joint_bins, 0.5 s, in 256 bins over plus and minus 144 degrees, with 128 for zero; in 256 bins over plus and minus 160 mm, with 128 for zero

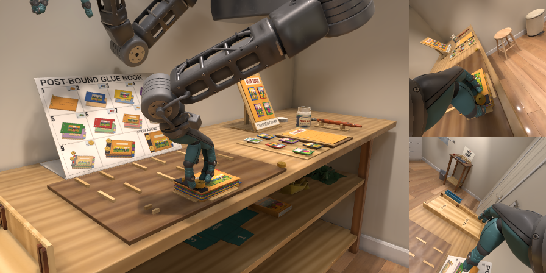R joints 33 23 -14 126 23 -114 26, 506 -214 432, 0 0 -100, 100 0 0, 96, tips 15 -12 123, 21 106 124, 4 106 125, -13 107 122. L joints 59 24 -99 74 100 -81 -124, 383 107 56, 0 0 -100, 99 15 0, 34, tips 16 -22 124, 24 -71 125, 7 -71 125, -10 -40 65. Torso joints 594. Base. Camera 883 596 333, -71 -67 -24, -69 73 0

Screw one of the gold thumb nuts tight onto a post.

128 128 128 128 128 128 128 255 128 128 128 128 128 128 128 128 128 128 128 128 123 143 132 143 126 158 169 90 128 128 128 128 128 128 128 128 128 128 128 128 127 128 128 128
